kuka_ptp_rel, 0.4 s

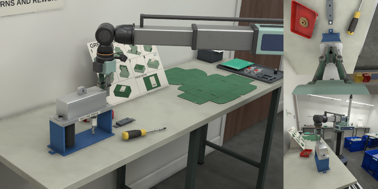R joints 48 89 192 192 0 -89 -48, 611 -630 950, 0 0 -100, 0 100 0, 9. Torso joints 704. Camera 1678 520 1581, -69 -62 -38, -68 73 5

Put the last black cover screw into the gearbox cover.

PTP_REL {A1 -0.02, A2 -0.42, A3 -0.5, A4 -0.5, A5 0.00, A6 0.42, A7 0.03}
GRIP(0.0)
